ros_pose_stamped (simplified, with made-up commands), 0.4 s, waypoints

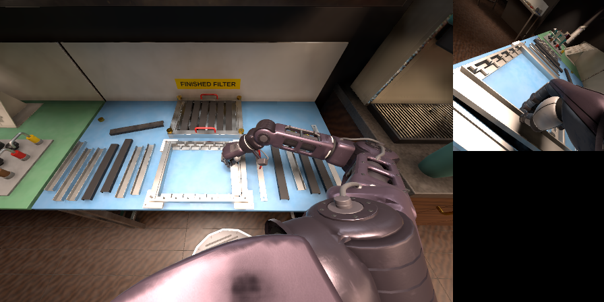R 383 -138 56, 2 3 -100, 34 94 3, 0, tips 13 35 104, 20 43 105, 5 44 105, -8 34 48, -18 34 44. Base. Head -20 56. Camera 118 -27 574, 53 -19 -83, -34 -94 0
pose: {position: {x: 0.3832, y: -0.1379, z: 0.0559}, orientation: {x: 0.170, y: 0.985, z: 0.016, w: 0.005}}
gripper: {position: 0.0000}
thumb: {thumb_x: 0.0127, thumb_y: 0.0352, thumb_z: 0.1037}
index: {index_x: 0.0201, index_y: 0.0426, index_z: 0.1054}
middle: {middle_x: 0.0054, middle_y: 0.0435, middle_z: 0.1049}
ring: {ring_x: -0.0082, ring_y: 0.0342, ring_z: 0.0478}
little: {little_x: -0.0183, little_y: 0.0344, little_z: 0.0435}
base: {forward: 0.0000, left: 0.0000, turn_left: 0.000}
head: {pan: -0.349, tilt: 0.976}

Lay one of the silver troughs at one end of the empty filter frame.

pose: {position: {x: 0.3833, y: -0.1382, z: 0.0486}, orientation: {x: 0.172, y: 0.985, z: 0.018, w: 0.006}}
thumb: {thumb_x: 0.0188, thumb_y: 0.0724, thumb_z: 0.0786}
index: {index_x: 0.0137, index_y: 0.0219, index_z: 0.0936}
middle: {middle_x: 0.0035, middle_y: 0.0251, middle_z: 0.0923}
ring: {ring_x: -0.0083, ring_y: 0.0339, ring_z: 0.0484}
little: {little_x: -0.0181, little_y: 0.0345, little_z: 0.0435}
base: {forward: -0.0001, left: 0.0000, turn_left: 0.000}
head: {pan: -0.347, tilt: 0.975}
